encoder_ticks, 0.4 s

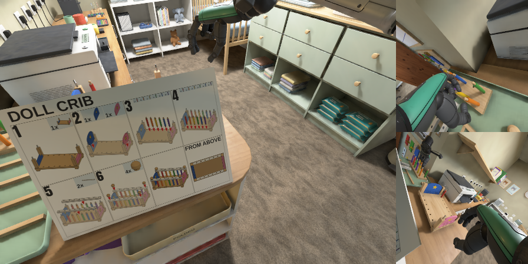R joints 110 10 -88 53 123 -51 -35, 653 107 259, 10 28 -96, 34 89 29, 34, tips 15 22 124, 24 71 125, 6 71 125, -10 40 66, -21 39 60. L joints -5 108 -3 75 74 -69 89, 435 719 133, 2 1 -100, 3 -100 -1, 17, tips 17 -25 106, 17 -69 108, 6 -44 74, -10 -40 66, -22 -39 59. Torso joints 189. Base. Head 11 34. Camera 170 18 456, 68 16 -71, 19 -98 -4
3296,2165,1050,2647,3443,1470,1652,34,15,22,124,24,71,125,6,71,125,-10,40,66,-21,39,60,1986,3277,2011,2903,2890,1258,3056,17,17,-25,106,17,-69,108,6,-44,74,-10,-40,66,-22,-39,59,189,0,0,2048,2178,2439

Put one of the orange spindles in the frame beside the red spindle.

3296,2164,1050,2645,3443,1470,1652,34,15,22,124,24,71,125,6,71,125,-10,40,66,-21,39,60,1971,3275,2017,2902,2888,1262,3062,17,17,-25,106,17,-69,107,6,-44,74,-10,-40,66,-22,-39,59,189,0,0,2048,2177,2439
